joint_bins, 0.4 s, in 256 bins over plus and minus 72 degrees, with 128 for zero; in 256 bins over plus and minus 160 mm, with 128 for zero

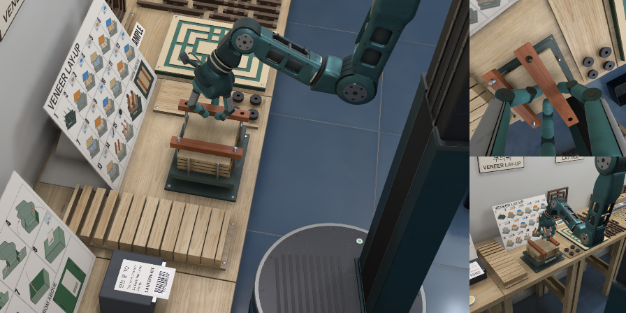R joints 13 0 111 17 -77 147, 425 -62 147, -3 -8 -100, -94 -33 5, 24, tips 0 -17 150, 23 13 153, -14 8 151. Torso joints 828. Base. Camera 479 1251 1487, -6 -66 -75, -100 1 7

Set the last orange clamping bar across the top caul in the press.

128 128 125 128 130 128 16 128 128 128 128 128 128 128 128 128 128 128 128 128
